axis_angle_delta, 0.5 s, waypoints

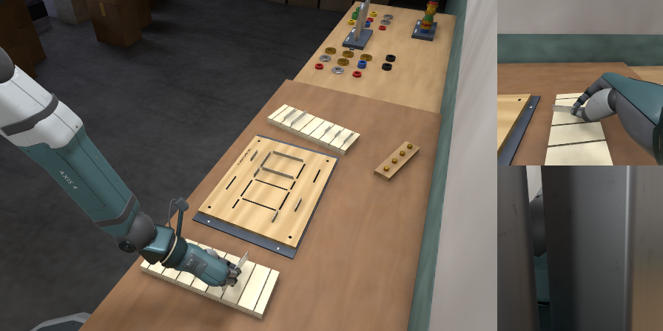R 185 -608 65, 54 -34 -77, -53 -85 0, 0, tips 16 42 124, 17 54 125, 6 44 68. Base. Camera -240 -762 769, 72 20 -66, 27 -96 0

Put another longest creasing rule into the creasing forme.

position: -1.4 -8.1 1.4; rotation: -0.01 -0.60 -0.80 5.5; thumb: 0.1 1.0 -0.4; index: 0.1 -0.9 -0.4; middle: 0.0 0.0 -0.3
base: 0.0 0.0 0.0
